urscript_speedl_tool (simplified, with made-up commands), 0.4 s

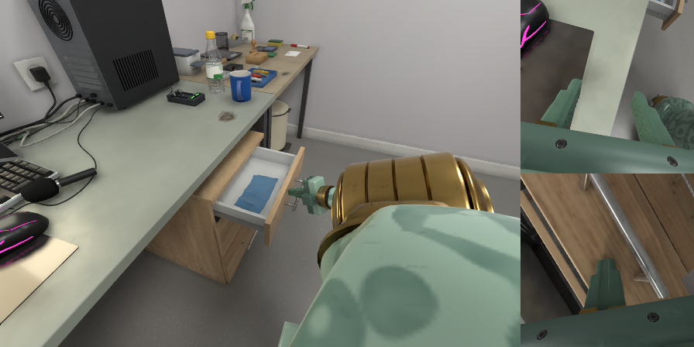R 109 542 535, -64 47 61, 23 87 -43, 0. L -315 255 78, 16 81 56, 96 0 -27, 60. Camera 1092, 0 65 76, 100 0 0

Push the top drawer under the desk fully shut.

right: speedl(in_tool([-0.084, -0.073, 0.155, 0.00, 0.00, 0.00]), a=5)
right: rq_move(255)
left: speedl(in_tool([-0.002, -0.001, -0.001, 0.00, 0.00, 0.00]), a=5)
left: rq_move(117)
